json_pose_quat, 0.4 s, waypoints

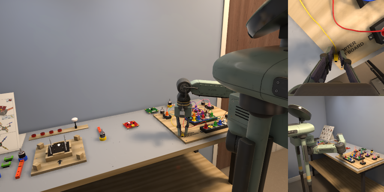R 609 -6 33, 0 0 -100, -62 -79 0, 20. Base. Camera -170 516 539, 88 -35 -31, -39 -92 -5
{"arm": {"position": [0.609, -0.006, 0.033], "rotation": [0.001, -0.946, 0.326, 0.000], "gripper": 0.020}, "base": [0.000, 0.000, 0.000]}

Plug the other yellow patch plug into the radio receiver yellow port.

{"arm": {"position": [0.609, -0.006, 0.031], "rotation": [0.001, -0.943, 0.333, 0.000]}}
